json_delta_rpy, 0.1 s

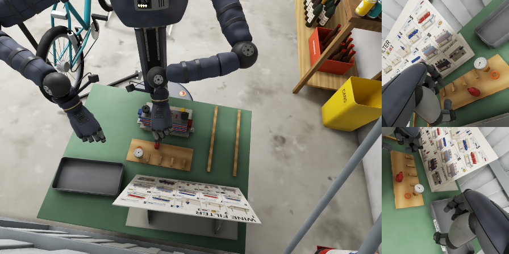R 497 -264 959, 0 0 -100, 89 45 0, 30, tips 15 15 125, 15 78 126, 6 44 74, -10 40 66, -21 39 60. L 517 -39 926, 10 13 -99, -97 24 -7, 18, tips 17 -24 107, 17 -70 108, 7 -44 75, -10 -40 66, -22 -39 60. Camera 892 -66 1751, -41 16 -90, 21 97 8

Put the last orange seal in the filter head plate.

{"right": {"position": {"x": 3.6, "y": 7.7, "z": -4.9}, "rotation": {"roll": 0.0, "pitch": 0.0, "yaw": 4.1}}, "left": {"position": {"x": 0.2, "y": 4.1, "z": 1.5}, "rotation": {"roll": -1.6, "pitch": 1.4, "yaw": -1.3}}}
